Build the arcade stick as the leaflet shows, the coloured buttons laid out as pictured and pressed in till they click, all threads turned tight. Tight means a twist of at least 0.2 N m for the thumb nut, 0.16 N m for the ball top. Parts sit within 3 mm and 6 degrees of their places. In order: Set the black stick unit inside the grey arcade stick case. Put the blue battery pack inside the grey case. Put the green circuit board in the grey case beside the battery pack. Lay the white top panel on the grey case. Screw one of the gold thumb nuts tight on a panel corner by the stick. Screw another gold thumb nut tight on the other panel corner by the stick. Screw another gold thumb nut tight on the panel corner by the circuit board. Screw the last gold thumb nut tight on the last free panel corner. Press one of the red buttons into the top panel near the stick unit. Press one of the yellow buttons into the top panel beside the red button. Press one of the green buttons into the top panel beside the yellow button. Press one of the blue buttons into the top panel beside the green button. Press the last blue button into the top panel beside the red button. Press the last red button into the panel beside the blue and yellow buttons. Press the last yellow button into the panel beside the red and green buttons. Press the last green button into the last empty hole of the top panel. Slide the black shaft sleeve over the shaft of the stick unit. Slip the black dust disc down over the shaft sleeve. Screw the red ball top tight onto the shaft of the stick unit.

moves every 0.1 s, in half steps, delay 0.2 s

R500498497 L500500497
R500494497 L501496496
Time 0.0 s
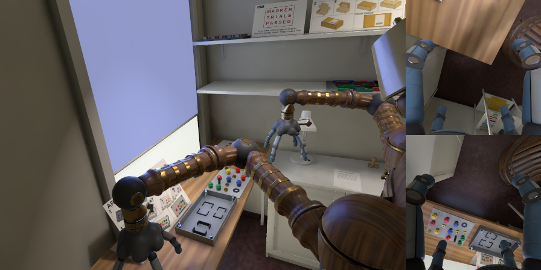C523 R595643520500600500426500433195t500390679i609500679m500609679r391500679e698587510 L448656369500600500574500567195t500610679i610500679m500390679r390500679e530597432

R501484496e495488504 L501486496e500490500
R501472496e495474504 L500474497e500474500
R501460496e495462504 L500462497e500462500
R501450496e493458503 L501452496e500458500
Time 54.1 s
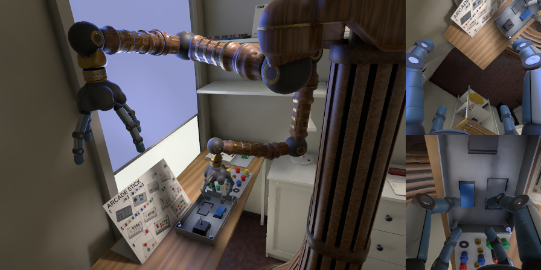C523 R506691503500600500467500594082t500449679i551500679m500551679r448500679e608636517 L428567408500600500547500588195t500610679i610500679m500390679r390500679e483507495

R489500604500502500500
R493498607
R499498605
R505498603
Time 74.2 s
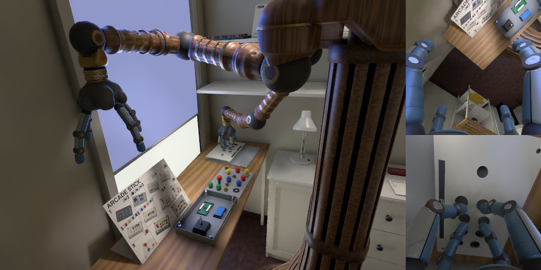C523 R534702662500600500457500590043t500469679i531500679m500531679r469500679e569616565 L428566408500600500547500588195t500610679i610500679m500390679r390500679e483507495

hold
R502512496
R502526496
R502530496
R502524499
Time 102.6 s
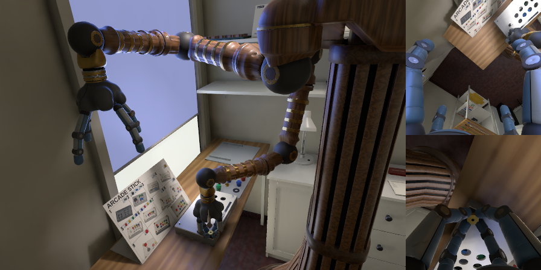C523 R494699446500600500435500576018t500481679i518500678m501519679r480499679e588631493 L428567407500600500547500588195t500610679i610500679m500390679r390500679e484507495

R504496502501596502500
R504496502501596502500e504496485
R504498502500588500500t500505497i495499497m497494497r508502496
R503498501500572500500t500501500i500501500m501499500r501500499
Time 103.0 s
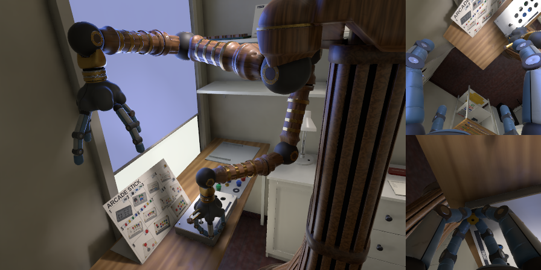C523 R494699446500600500503500600018t500481679i518500678m500519679r479499679e588631492 L427567408500600500547500588195t500610679i610500679m500390679r390500679e484507495

R503498501500538500500t500499500i501501500m501501500r499500500
R503498501500490500500t500498500i502500500m500501500r499500500
R503498501500448500500i502500500m500502500r498500500
R503498501500420500500t500497500i503500500m500503500r498500500
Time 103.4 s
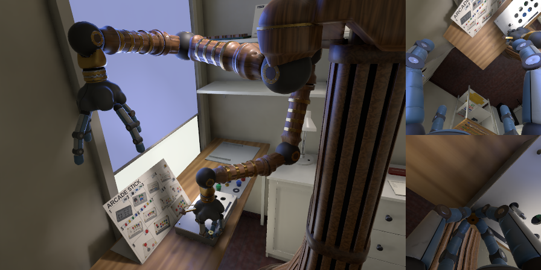C523 R494699446500600500552500585020t500480679i519500679m501520679r478499679e589631490 L428567408500600500547500588195t500610679i610500679m500390679r390500679e484507495

R503498501500408500500t500495499i506500500m500506499r495500499
R503498501498404501500t500496499r497501499
R503500501498402501500t500497500
R504500502500404500500
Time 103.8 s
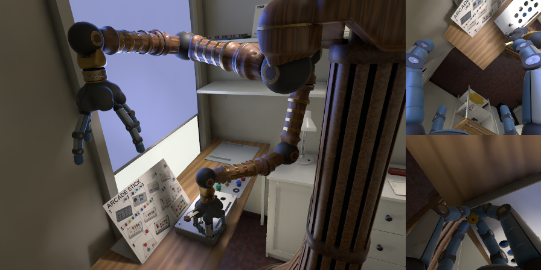C523 R494699446501600500501500600027t500476679i522500678m501523679r476499679e588631491 L428567407500600500547500588195t500610679i610500679m500390679r390500679e484507495

R504498502500404500500i501500501
R503498501500404500500e496500498
R503498501500404500500
R502498499500404500500
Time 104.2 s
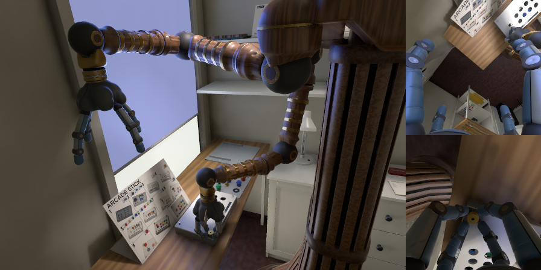C523 R494699446500600500433500575034t500473679i526500679m500527678r474500678e588631493 L428567408500600500547500588195t500610679i610500679m500390679r390500679e484507495

R501500502500404500500
R503500501500404500500
R504498502500404500500
R501498502500404500500
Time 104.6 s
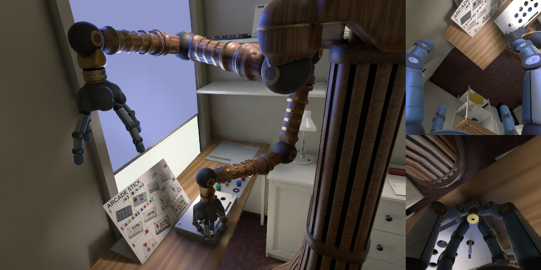C523 R494699446500600500401500510034t500473679i527500679m500527678r474500678e587631494 L428567407500600500547500588195t500610679i610500679m500390679r390500679e484507495

R503498501500402500500
R502498499500402500500
R503498501500404500500
R503498501500404500500e497498499
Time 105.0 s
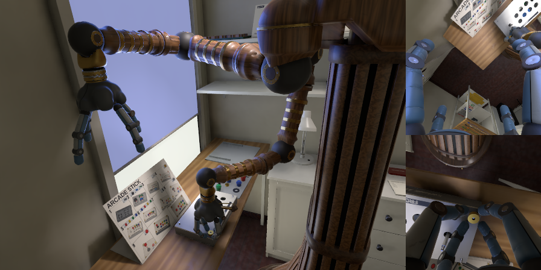C523 R494699446500600500420500440034t500473679i527500679m500527678r474500678e586631496 L428567408500600500547500588195t500610679i610500679m500390679r390500679e484507495

R503498501500404500500
R503498501500404500500
R501498502500404500500
R503500501500404500500
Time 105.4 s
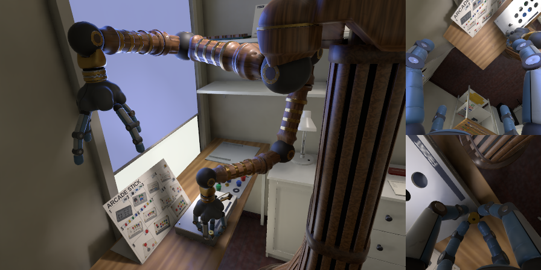C523 R494699446500600500481500402034t500473679i527500679m500527678r474500678e586631497 L428567407500600500547500588195t500610679i610500679m500390679r390500679e484507495

R503498501498404501500
R503498501498410501500t500505500i495500499m500496500r503500500
R503498501500426500500i494500499r504500500
R504500502500450500500t500505500i494500500m500496501
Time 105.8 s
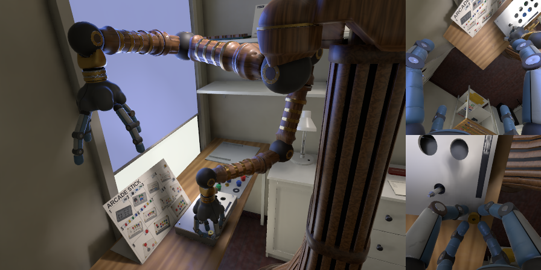C523 R494699446500600500552500415034t500473679i527500679m500527678r474500678e585631498 L428567407500600500547500588195t500610679i610500679m500390679r390500679e484507495

R503498501500476500500t500505500i495500500m500495500r504500500
Rt500505500i495500500m500495500r504500500
Rt500505500i499500500m500494500r504500501
Rt500500499m500499499r502500500
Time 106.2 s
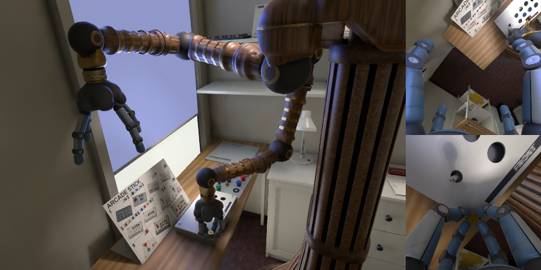C523 R494699446500600500581500442023t500479679i521500679m500522679r478500679e584631499 L428567407500600500547500588195t500610679i610500679m500390679r390500679e484507495

R503500501500510500500t500504497i493500496m500494496r504500497
R503500501500530500500t500507496i488500494m499489494r508500495
R503500501501554502500i489500495m499490495
R503498501501578502500t500507497i489500495m499490495r508500496e505500489
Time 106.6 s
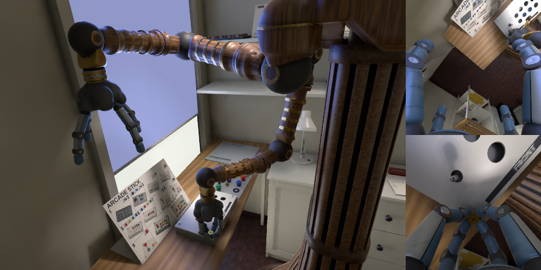C523 R494699446501600500580500440021t500480679i521500680m501521679r480500679e584631499 L428567407500600500547500588195t500610679i610500679m500390679r390500679e484507495

R503498501498592501500t500508496i488500494m500488494r510500495
R503498501498596501500i487499493r511500494
R500498500500596500500
R500498500500596500500
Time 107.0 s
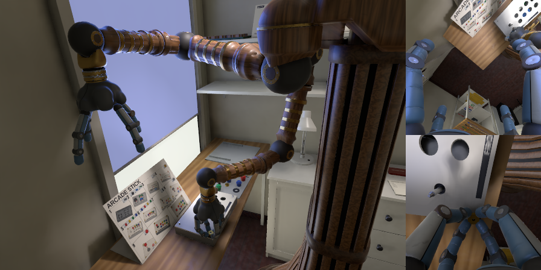C523 R494699446500600500537500407019t500481679i519500679m500520679r480499678e586632498 L428567407500600500547500588195t500610679i610500679m500390679r390500679e484507495

R500498500500596500500m500488494
R501498502500598500500
R501498502500598500500
R500498500500596500500
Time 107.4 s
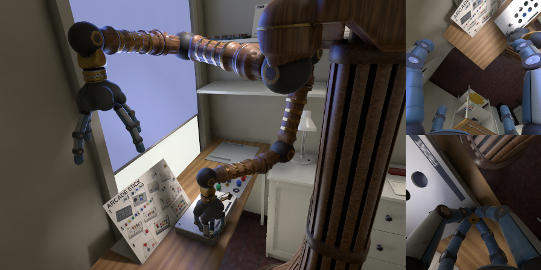C523 R494699446500600500465500406019t500481679i519500679m500520679r481499678e586632497 L428567407500600500547500588195t500610679i610500679m500390679r390500679e484507495

R500498500501596502500e503498486
R501496502501596502500
R501498502500596500500
R501498502500598500500
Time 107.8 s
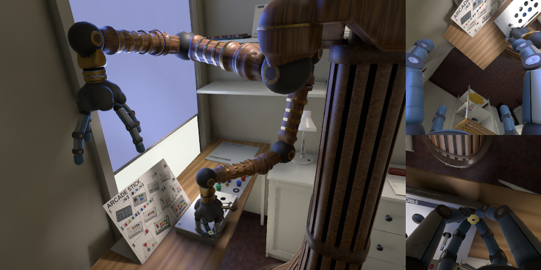C523 R494699446500600500411500455018t500481679i519499679m500519679r481499678e586631495 L428567407500600500547500588195t500610679i610500679m500390679r390500679e484507495

R501496502501598502500
R501496502501596502500
R501498502498596501500
R501498502498596501500
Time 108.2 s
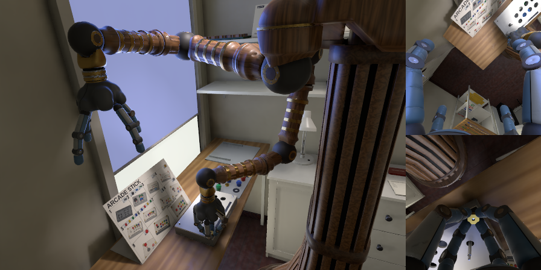C523 R494699446501600500404500527019t500481679i519500679m500519679r480499678e587631494 L428567407500600500547500588195t500610679i610500679m500390679r390500679e484507495

R501496502501596502500e503496486
R501496502501598502500
R501498502500598500500
R501498502500596500500
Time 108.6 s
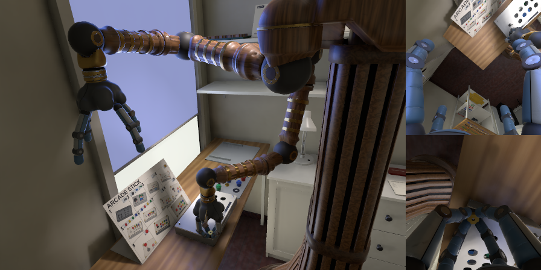C523 R494699446500600500446500584019t500481679i519500679m500519679r480499678e588631493 L428567408500600500547500588195t500610679i610500679m500390679r390500679e484507495

R501496502500596500500
R502496503500592500500t500506497i492500496m501493496r507501496
R501496502501576502500t500501499i498500499m500498499r502500499
R503496501501546502500t500499500i501500500m500501500r499500500e503498486
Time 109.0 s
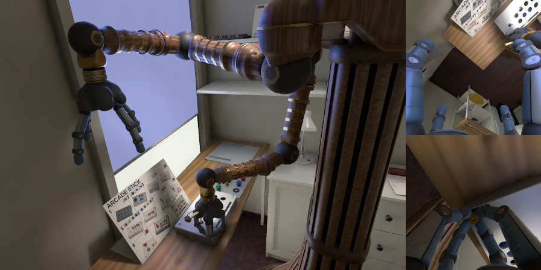C523 R494699446501600500518500598018t500481679i519500679m500519679r480499678e589631491 L428567407500600500547500588195t500610679i610500679m500390679r390500679e484507495

R504496502500500500500t500498500i502500500m500501500r499500500
R503498501500456500500t500498500i502500500m500502500r499500500
R501498502500424500500t500498500i502500500m500502500r498500500
R503500501500408500500t500494500i506500500m500505500r494500500
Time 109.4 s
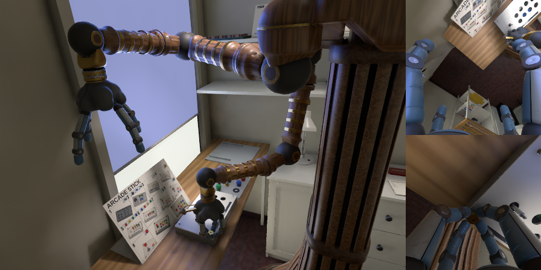C523 R494699446500600500549500587022t500479679i520500679m499521679r478499679e590631490 L428567407500600500547500588195t500610679i610500679m500390679r390500679e484507495

R503500501500404500500
R503498501500404500500r496501500
R504498502500404500500r499501500
R504500502500404500500r501501500
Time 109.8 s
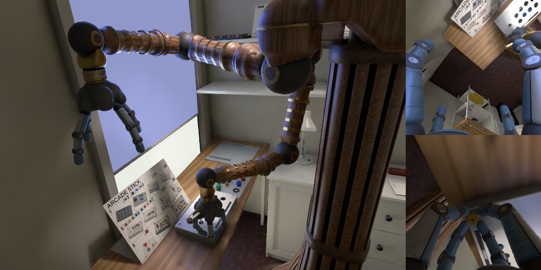C523 R494699446500600500486500599031t500474679i525500679m499525679r474499678e588631491 L428567408500600500547500588195t500610679i610500679m500390679r390500679e484507495

R503500501500404500500m501501500
R503498501500402500500
R503498501500402500500
R503498501500404500500e497500499
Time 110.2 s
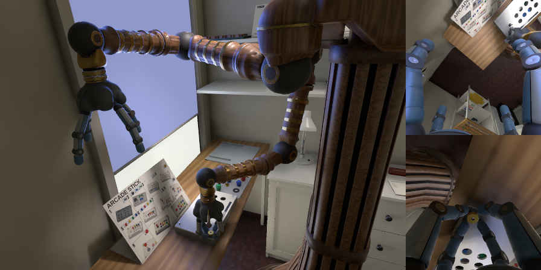C523 R494699446500600500423500564034t500473679i526500679m500526679r473500679e587631493 L428567407500600500547500588195t500610679i610500679m500390679r390500679e484507495

R503498501500404500500
R503498501500404500500
R503498501500404500500
R503498501500404500500
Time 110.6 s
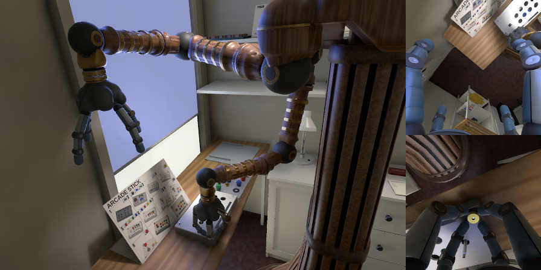C523 R494699446500600500400500495034t500473679i526500679m500527679r473500679e587631494 L428567407500600500547500588195t500610679i610500679m500390679r390500679e484507495

R501498502500404500500
R501500502500404500500
R503500501500404500500
R503498501500404500500
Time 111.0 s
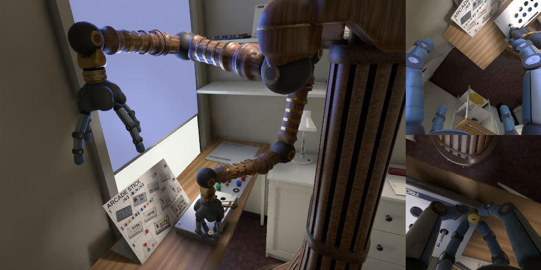C523 R494699446500600500429500429034t500473679i526500679m500527679r473500679e586632496 L428567407500600500547500588195t500610679i610500679m500390679r390500679e484507495

R503498501500404500500e496498498
R503498501500404500500
R504498499500404500500
R503498501500404500500
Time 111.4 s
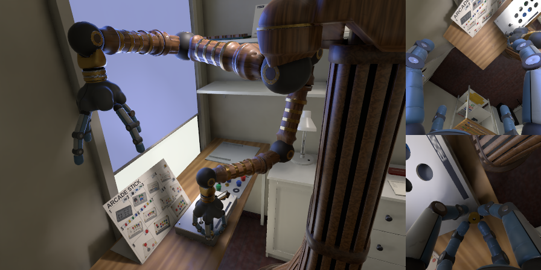C523 R494699447500600500495500400034t500473679i526500679m500527679r473500679e586632497 L428567407500600500547500588195t500610679i610500679m500390679r390500679e484507495

R501498502500408500500t500504500i496500500m500496500r503500501
R503498501500422500500t500506500i495500500m500495500r504500501
R503500501498444501500t500506500i495500500m500494500r505500500
R503500501498470501500t500506500i494500500m500494500r506500500
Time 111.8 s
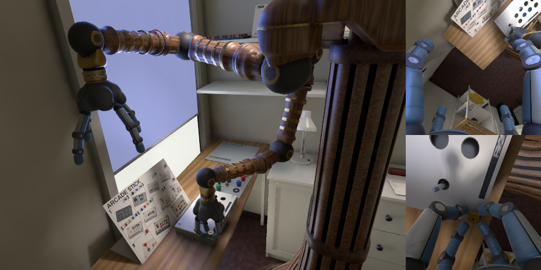C523 R494699446500600500563500422033t500474679i526500679m500527679r474500679e585632498 L428567407500600500547500588195t500610679i610500679m500390679r390500679e484507495

R503498501t500506500i494500500m500494500r506500500
Rt500504499i499500499m500499499r506500499
Ri496500498m500495497r504500498
R503500501500506500500t500506496i491500495m500490495r508500495
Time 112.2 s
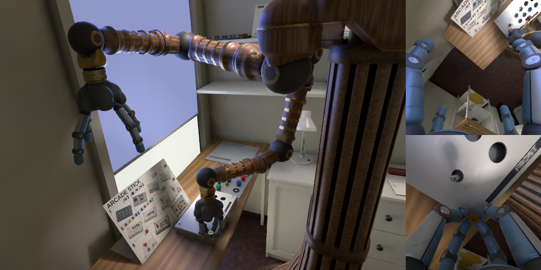C523 R494699446500600500582500442021t500480680i521500680m500521680r479500680e585632499 L428567408500600500547500588195t500610679i610500679m500390679r390500679e484507495

R503498501500526500500t500507496i489500494m500488494r509500494
R503498501500550500500i489500495
R503498501500574500500
R503498501500590500500t500508496i488500494m500487494r511500495
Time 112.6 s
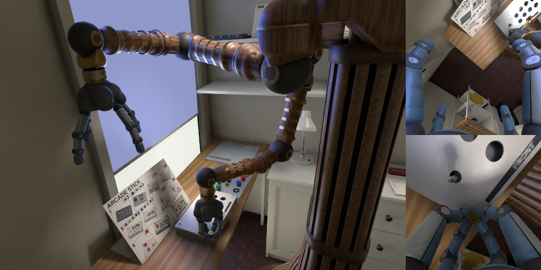C523 R494699446500600500576500435019t500481679i520500679m500521679r481500679e585632499 L428567407500600500547500588195t500610679i610500679m500390679r390500679e484507495

R503498501500596500500t500509495i487500493m500486493r512500494e502498489
R503498501500596500500
R503498501500596500500
R501498502500596500500
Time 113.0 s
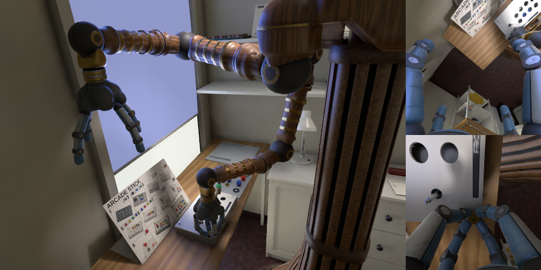C523 R494699446500600500523500403019t500482679i520500679m500520679r481500679e585632498 L428567408500600500547500588195t500610679i610500679m500390679r390500679e484507495

R500498500500598500500
R502496499500598500500
R500496500500596500500
R500498500500596500500
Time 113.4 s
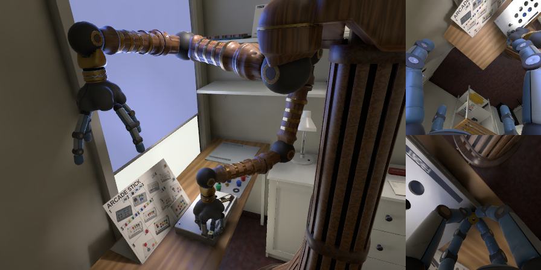C523 R494699446500600500451500413019t500482679i520500679m500520679r481500679e586631497 L428567407500600500547500588195t500610679i610500679m500390679r390500679e484507495

R501498502501596502500e503498486
R501496502501596502500i487501493m500488494
R501498502500598500500
R501498502500598500500
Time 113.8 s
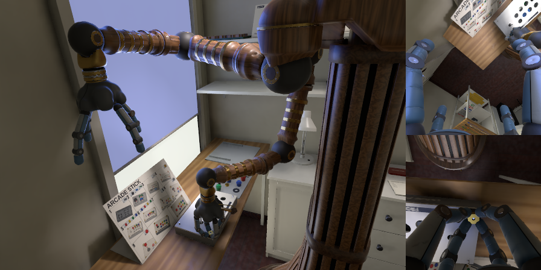C523 R494699446500600500405500468019t500481679i520499679m501519679r481500679e587631495 L428567407500600500547500588195t500610679i610500679m500390679r390500679e484507495

R501496502501596502500
R501496502499596503500
R501496502498598501500
R501496502500598500500
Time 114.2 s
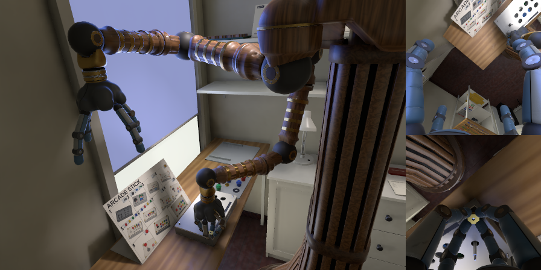C523 R494699446501600501409500540019t500481679i519499679m500519679r481500679e587631494 L428567407500600500547500588195t500610679i610500679m500390679r390500679e484507495

R501496502500596500500
R501498502500596500500e504498485
R501498502501596502500
R501496502501598502500
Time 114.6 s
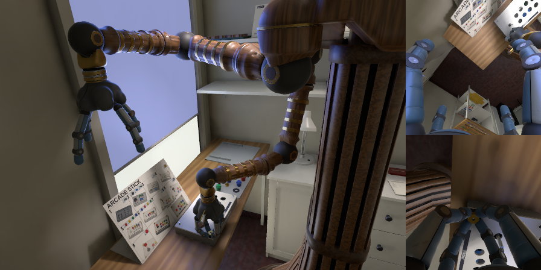C523 R494699446501600500460500592019t500481679i519500679m500519679r481499679e588631493 L428567407500600500547500588195t500610679i610500679m500390679r390500679e484507495

R501496502500594500500t500507497i491500496m500491496r509501496
R501496502500578500500t500502499i497500499m500497499r503500499
R501498502500556500500t500499500i501500500m500501500r499500500
R501498502501510502500t500499500i501500500
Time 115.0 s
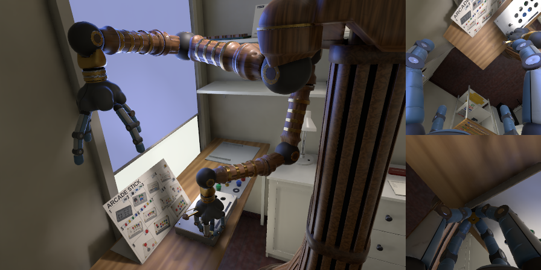C523 R494699446501600500531500595019t500481679i519500679m500520679r480500679e589631490 L428567407500600500547500588195t500610679i610500679m500390679r390500679e484507495

R503498501501464502500t500498499i502500499m500502499r499500499
R504498502500430500500t500498499i503500499m500502499r499500499
R502498503500410500500t500494500i506500500m500505500r495500499
R503500501500404500500m500505500
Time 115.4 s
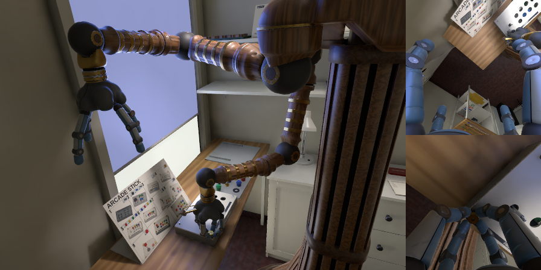C523 R494699446500600500541500591022t500479679i520500679m500521679r478500680e589631490 L428567408500600500547500588195t500610679i610500679m500390679r390500679e484507495

R503500501500404500500e496498501
R503498501499404498500
R503498501499404498500
R504500502500404500500
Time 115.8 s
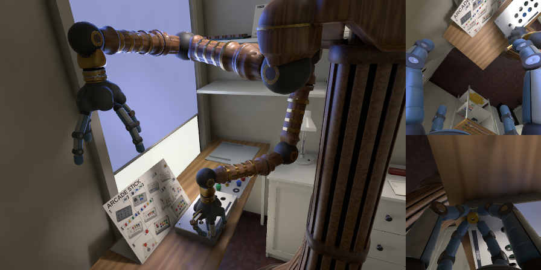C523 R494699446500600501472499596033t500474679i526500679m500526679r474500679e588631492 L428567408500600500547500588195t500610679i610500679m500390679r390500679e484507495

R504500502498402501500
R503498501498402501500
R503498501500404500500
R503498501500404500500
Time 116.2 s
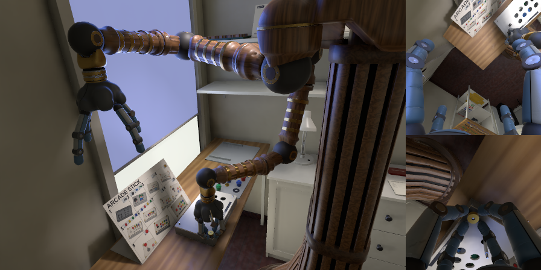C523 R494699446500600500414500552034t500473679i526500679m500527679r473500679e587631494 L428567407500600500547500588195t500610679i610500679m500390679r390500679e484507495

R502498499500404500500
R502498499500404500500
R501498502500404500500e496498498
R502498503500404500500
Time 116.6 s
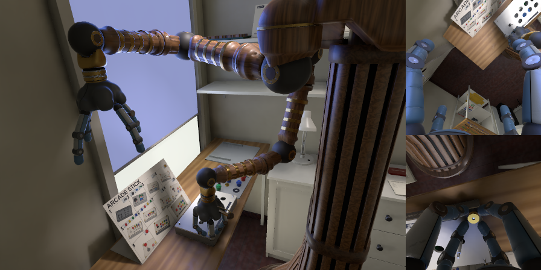C523 R494699446500600500402500480034t500473679i526500679m500527679r473500679e587631496 L428567407500600500547500588195t500610679i610500679m500390679r390500679e484507495

R503498501500404500500
R503498501500404500500
R503498501500404500500
R503498501500404500500
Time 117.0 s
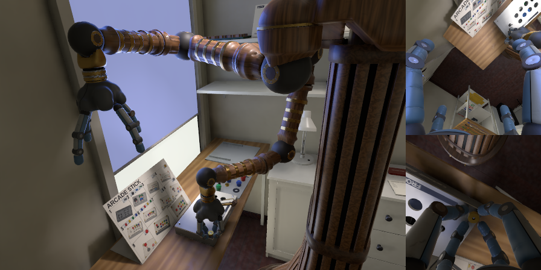C523 R494699446500600500441500420034t500473679i526500679m500527679r473500679e586631496 L428567407500600500547500588195t500610679i610500679m500390679r390500679e484507495

R503500501500404500500
R503500501500404500500
R503498501498404501500
R503498501498406501500t500503499i498500500m500498500r502500500
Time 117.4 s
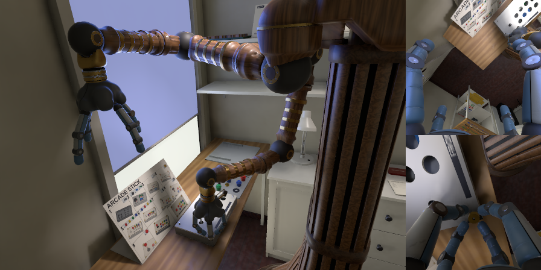C523 R494699446500600500510500401034t500473679i526500679m500527679r473500679e585631498 L428567407500600500547500588195t500610679i610500679m500390679r390500679e484507495

R503498501500420500500t500506499i495500500m500495500r504500500e499500498
R503498501501438502500t500506500r504500500
R503498501501464502500t500504500i495500500m500495500r505500500
Rt500504500i494500500m500495500r505500500
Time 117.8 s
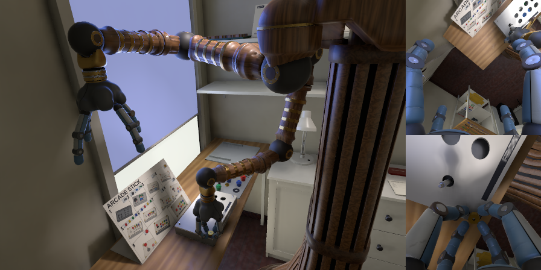C523 R494699446500600500571500430029t500476679i525500679m500525679r475500679e585631498 L428567408500600500547500588195t500610679i610500679m500390679r390500679e484507495

Rt500505500i494500500m500499500r505500500
Rt500501500i498500499m500498499r501500500
R503500501500502500500t500503498i494500496m500493496r505500497
R503500501500522500500t500506496i490500493m500488494r510500494
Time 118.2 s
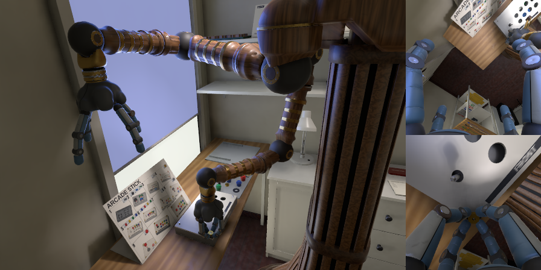C523 R494699446500600500581500442022t500481679i520500680m500522680r479500679e585632499 L428567407500600500547500588195t500610679i610500679m500390679r390500679e484507495

R503500501498546501500t500508495i487501493m500486493r512500493
R503498501498568501500
R503498501500586500500
R503498501500596500500
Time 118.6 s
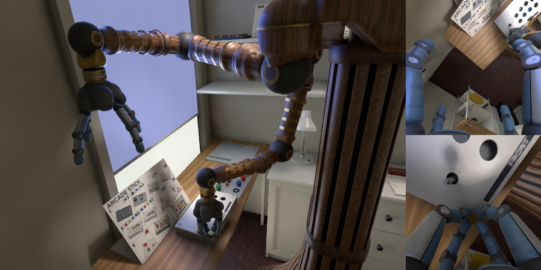C523 R494699446500600500570500429020t500482678i519499679m500521679r480500678e585632499 L428567407500600500547500588195t500610679i610500679m500390679r390500679e484507495

R503498501500598500500r510501495
R502498499500596500500
R502498499500596500500
R501496502500596500500e501498487
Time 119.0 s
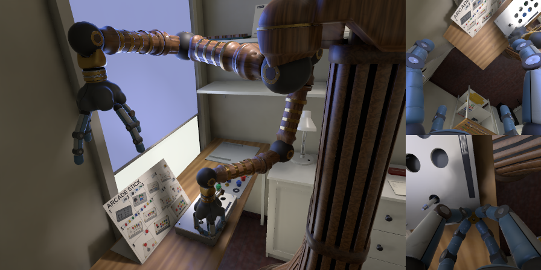C523 R494699446500600500508500400019t500482678i519500679m500521679r481499678e585632498 L428567407500600500547500588195t500610679i610500679m500390679r390500679e484507495

R500496500500596500500
R500498500500598500500
R500498500500598500500
R500496500501596502500m501489495r510502495
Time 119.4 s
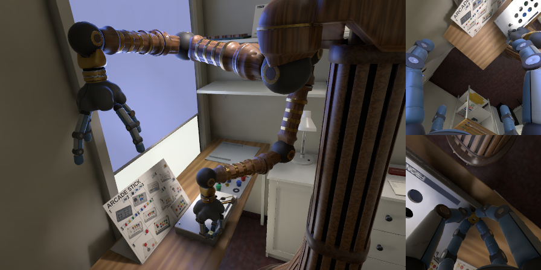C523 R494699446500600500439500421019t500481678i520499679m500520679r481499678e586631496 L428567407500600500547500588195t500610679i610500679m500390679r390500679e484507495

R501496502501596502500
R501498502498596501500
R501498502498596501500
R500496500500596500500e503496486
